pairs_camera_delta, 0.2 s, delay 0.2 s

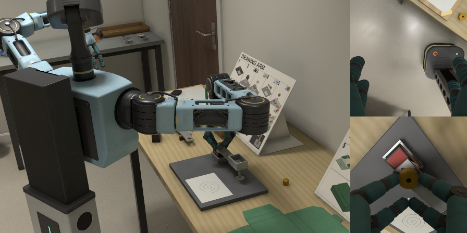R 152 100 1596, 4 94 33, 92 9 -37, 21, tips 18 -18 131, 19 19 131, -19 7 128, -19 -7 127. L -358 -219 1906, 8 91 40, 77 20 -61, 112, tips 19 66 131, 19 -66 131, -19 -66 131, -19 66 131. Base. Camera 830, -8 -91 -40

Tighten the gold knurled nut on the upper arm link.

R: position x=-8 y=-1 z=+6 rotation rx=+2.3 ry=+27.8 rz=+12.3 grip=-15 thumb thumb_x=+0 thumb_y=+6 thumb_z=-2 index index_x=+0 index_y=-8 index_z=-2 middle middle_x=+0 middle_y=-2 middle_z=-1 ring ring_x=+0 ring_y=+2 ring_z=-1 | L: position x=+0 y=+0 z=+0 rotation rx=+0.1 ry=+0.0 rz=+0.0 | base forward=+0 left=+0 turn_left=+0.0
